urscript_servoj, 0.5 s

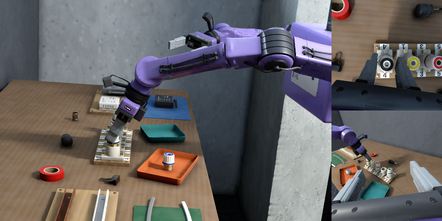R joints 119 108 61 144 63 19 5, 474 -235 1065, 82 54 -16, 56 -82 13, 94. L joints 107 12 46 56 108 52 2, 726 115 883, 41 -14 -90, -31 -95 0, 38. Torso joints 693. Camera 864 1572 1412, -18 -94 -29, -98 17 7
servoj([2.0793, 1.8766, 1.0657, 2.5093, 1.0976, 0.3274, 0.0799]) # right
rq_move(0) # right
servoj([1.8613, 0.2024, 0.8080, 0.9689, 1.8769, 0.9000, 0.0419]) # left
rq_move(151) # left
set_torso([0.693])

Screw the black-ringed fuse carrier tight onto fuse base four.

servoj([2.0813, 1.8749, 1.0644, 2.5099, 1.0925, 0.3292, 0.0848]) # right
servoj([1.7872, -0.1506, 0.5527, 0.5852, 1.7879, 1.3025, 0.9146]) # left
